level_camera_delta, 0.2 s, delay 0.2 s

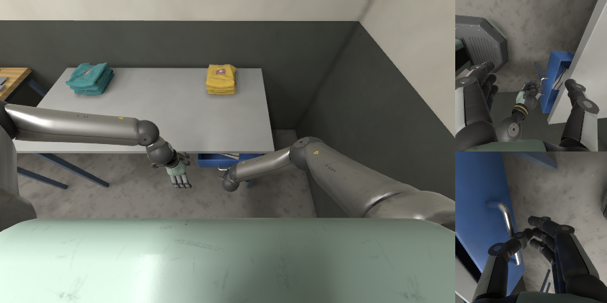R 17 891 353, 1 87 50, -1 50 -87, 0, tips 0 -5 144, 23 4 145, 0 9 147, -23 3 146. L -186 684 289, 11 98 14, 0 -14 99, 120, tips 0 70 145, 23 -68 146, 0 -68 147, -23 -68 147. Base. Head 0 60. Camera 1584, 0 87 50, 100 0 0

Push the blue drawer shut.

R501500509500500500501t500499500i500500500m500496499r500500500 L500500500500500500499t500499500i500501500m500500500r500501500 B500500500 E500499
